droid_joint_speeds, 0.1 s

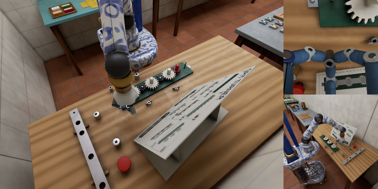R joints 30 30 3 98 -2 52 -85, 487 -220 909, 1 0 -100, 51 86 1, 13, tips 0 -17 132, 12 6 132, -11 6 132. Torso joints 498. Base. Camera 771 -299 1423, -51 26 -82, 52 86 -5

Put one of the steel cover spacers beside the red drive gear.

[-0.37, -0.50, 0.06, 0.40, -0.03, 0.15, 0.49, 1.00, 0.000, 0.000, 0.000, 0.000, 0.000, 0.000, 0.000, 0.000, 0.000, 0.000, 0.000, 0.000, 0.00]
